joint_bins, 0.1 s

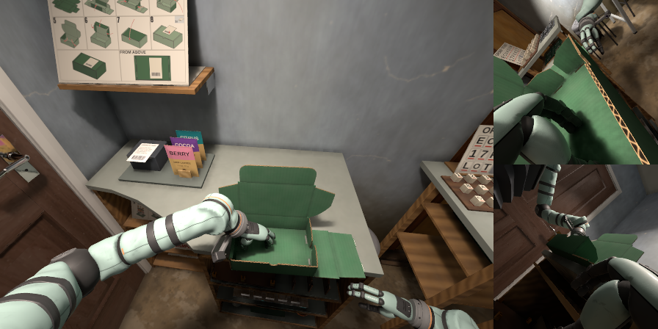R joints 2 37 -10 74 159 -88 -89, 357 -251 728, 24 73 -64, 19 61 77, 54, tips 12 6 105, 17 73 105, 3 72 106. L joints 43 36 -48 108 76 -73 7, 427 31 815, 7 1 -100, -27 96 -1, 47, tips 12 -9 104, 18 -68 105, 4 -69 105. Torso joints 237. Base. Head 8 34. Camera 146 11 1370, 74 11 -66, 14 -99 -2

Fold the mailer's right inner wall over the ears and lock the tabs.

128 128 128 128 128 128 128 171 128 128 128 128 128 128 128 128 128 128 128 128 128 128 128 128 146 128 128 128 128 128 128 128 128 128 128 128 128 128 128 128
